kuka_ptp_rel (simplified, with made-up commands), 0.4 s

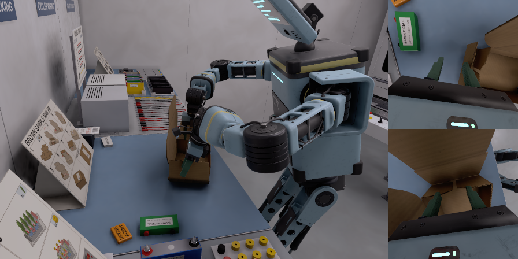R joints 96 32 -100 103 -100 78 -17, 440 -126 89, 1 -1 -100, -100 1 -1, 60. L joints 95 50 -97 120 59 -76 74, 456 212 126, 35 1 -94, -2 -100 -1, 46. Torso joints 490. Base. Camera 414 1043 647, 2 -92 -40, -100 -4 5

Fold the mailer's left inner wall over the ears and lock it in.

R: PTP_REL {A1 -0.17, A2 -0.03, A3 -0.09, A4 -0.03, A5 -0.06, A6 -0.09, A7 0.02}
R: GRIP(60.3)
L: PTP_REL {A1 0.53, A2 -8.34, A3 0.78, A4 -0.04, A5 -4.20, A6 -3.73, A7 7.81}
L: GRIP(53.7)
